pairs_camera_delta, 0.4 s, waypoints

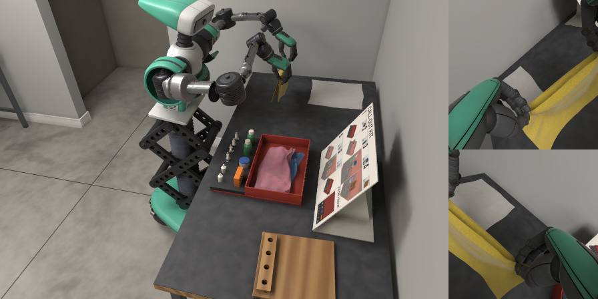R 256 -316 1602, 10 72 69, 99 0 -14, 0, tips 17 42 123, 22 57 126, 4 56 126, -13 51 122, -28 52 109. L 305 -437 1748, 5 83 55, -89 -21 40, 0, tips 15 -46 121, 21 -58 126, 4 -59 125, -13 -52 122, -27 -55 109. Base. Camera 975, -5 -78 -63

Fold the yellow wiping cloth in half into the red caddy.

R: position x=-1 y=+33 z=-50 rotation rx=+0.1 ry=-0.5 rz=+0.6 thumb thumb_x=+1 thumb_y=+19 thumb_z=-8 index index_x=-2 index_y=-15 index_z=-6 middle middle_x=+0 middle_y=-7 middle_z=-3 ring ring_x=+0 ring_y=+0 ring_z=+0 little little_x=+0 little_y=+0 little_z=+0 | L: position x=-1 y=+33 z=-50 rotation rx=+0.1 ry=+0.0 rz=+0.1 thumb thumb_x=+3 thumb_y=-15 thumb_z=-7 index index_x=-1 index_y=+14 index_z=-5 middle middle_x=+0 middle_y=+6 middle_z=-2 ring ring_x=+0 ring_y=-1 ring_z=+0 | base forward=+0 left=+0 turn_left=+0.0
